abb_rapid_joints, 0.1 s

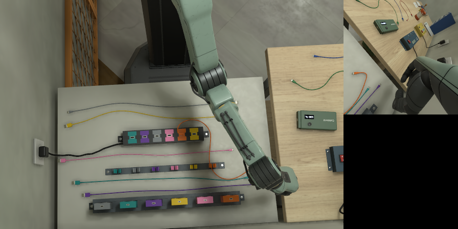R joints -21 26 87 20 -93 -75, 620 271 993, 28 -19 -94, -8 97 -22, 12, tips 22 34 129, 23 77 131, 8 53 89, -14 49 80. Torso joints 773. Base. Camera 619 -57 2269, -20 1 -98, 6 100 0
MoveAbsJ [-21.4,26.3,87.2,20.0,-93.5,-75.3], vmax, fine, tool0;
g_MoveTo 12.1;
Set_thumb [22.1,33.6,129.2];
Set_index [23.3,77.0,130.8];
Set_middle [8.1,52.6,89.2];
Set_ring [-13.5,48.7,80.0];
Set_torso [772.8];
Set_base [0.0,0.0,0.0];

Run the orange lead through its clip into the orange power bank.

MoveAbsJ [-18.1,28.2,78.8,28.4,-97.2,-83.7], vmax, fine, tool0;
g_MoveTo 9.4;
Set_thumb [23.1,36.6,127.3];
Set_index [24.3,73.0,128.8];
Set_middle [8.1,52.6,88.2];
Set_ring [-13.5,48.7,78.0];
Set_base [-0.1,0.0,0.0];
